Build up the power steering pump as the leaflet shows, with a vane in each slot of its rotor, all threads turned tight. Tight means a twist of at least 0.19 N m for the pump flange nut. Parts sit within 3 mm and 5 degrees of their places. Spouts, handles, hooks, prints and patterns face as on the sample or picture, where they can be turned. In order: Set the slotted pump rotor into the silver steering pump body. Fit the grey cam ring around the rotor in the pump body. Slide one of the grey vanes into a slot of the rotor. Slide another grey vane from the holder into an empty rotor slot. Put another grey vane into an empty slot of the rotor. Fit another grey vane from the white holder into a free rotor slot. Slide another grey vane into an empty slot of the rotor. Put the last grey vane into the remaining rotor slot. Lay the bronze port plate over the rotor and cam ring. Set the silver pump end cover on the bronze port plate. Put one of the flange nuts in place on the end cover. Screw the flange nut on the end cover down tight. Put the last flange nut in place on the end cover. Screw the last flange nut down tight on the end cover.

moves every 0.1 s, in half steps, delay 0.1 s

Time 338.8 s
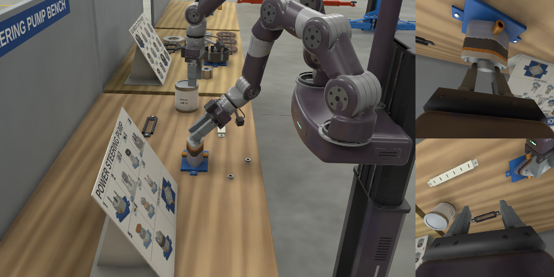C528 R494630603500600500473500404066e548531592 L491657554426564482524500403035e552556543

R503498497500524500500
R503498497498508501500
hold
R500498497500500500500
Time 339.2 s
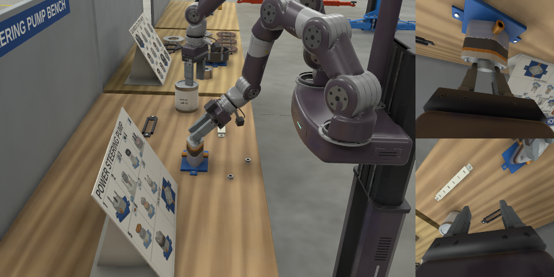C528 R494630603500600500452500412066e548531593 L491657554426564482524500403035e552556543

hold
hold
R503498497500508500500
R503498497500526500500
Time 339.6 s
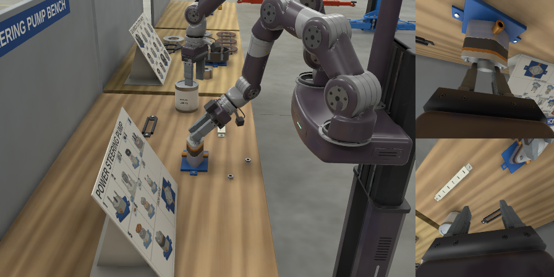C528 R493630603500600500452500412066e548531593 L491657554426564482524500403035e552556543

R503498497500546500500
R502498499500562500500
R502498499500572500500
R503498497500578500500
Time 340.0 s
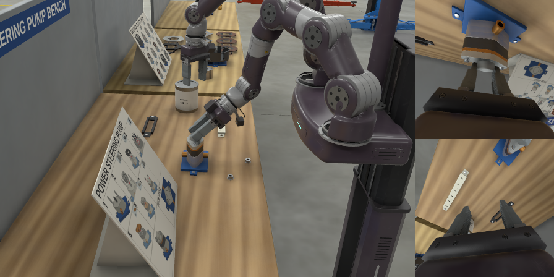C528 R494630603500600500426500432066e548531593 L491657554426564482524500403035e552556543

R503498497498576501500
R503498497498568501500
R502498499500552500500
R500498497500530500500
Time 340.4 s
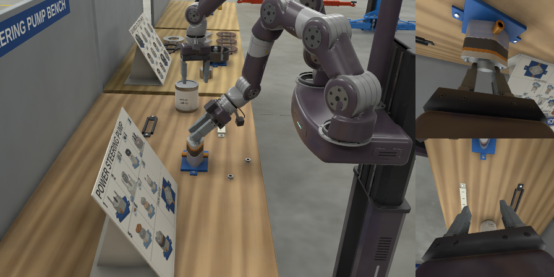C528 R494630603500600500402500483066e548531593 L491657554426564482524500403035e552556543

R502498496500512500500
hold
hold
hold
